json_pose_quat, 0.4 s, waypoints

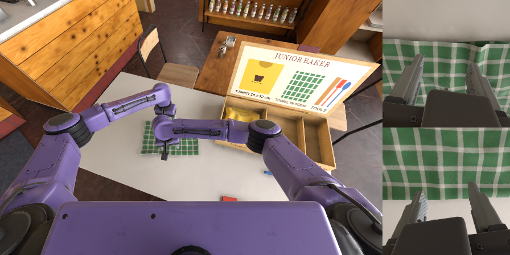R 397 102 51, 5 0 -100, 18 -98 1, 58. L 548 125 52, 0 0 -100, -18 -98 0, 60. Base. Head 0 60. Camera 116 0 729, 50 0 -87, 0 -100 0
{"right": {"position": [0.397, 0.102, 0.051], "rotation": [0.002, 0.996, 0.090, 0.027], "gripper": 0.058}, "left": {"position": [0.548, 0.125, 0.052], "rotation": [0.001, -0.996, 0.091, 0.002], "gripper": 0.060}, "base": [0.000, 0.000, 0.000], "head": [-0.001, 1.052]}

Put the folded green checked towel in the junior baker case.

{"right": {"position": [0.394, 0.114, 0.014], "rotation": [-0.001, 0.999, 0.001, 0.035]}, "left": {"position": [0.549, 0.117, 0.014], "rotation": [0.002, -1.000, 0.000, 0.000]}, "head": [-0.001, 1.049]}
